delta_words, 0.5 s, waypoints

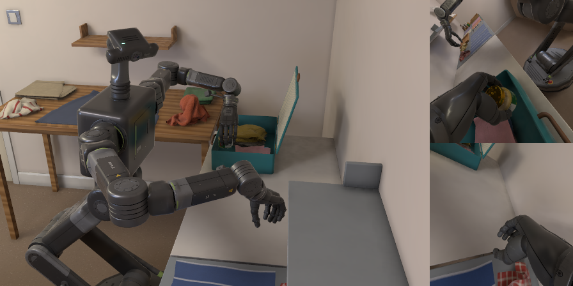R 137 799 1123, 0 100 1, 69 -1 72, 28, tips 15 25 124, 21 68 125, 4 69 125, -13 69 122, -27 71 109. L 39 844 1770, 0 100 0, 15 0 99, 51, tips 16 -16 124, 21 -81 125, 4 -82 125, -12 -73 121, -28 -76 109. Base. Camera 951, 0 44 90, 100 0 0

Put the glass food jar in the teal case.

R right 0 tipaway 0 open 1t500500500i500501500m500500500r500500500l500500500 L right 1 down 49 tipaway 0 close 15t501465490i499521496m501513497r501502500l500500500 B500500500
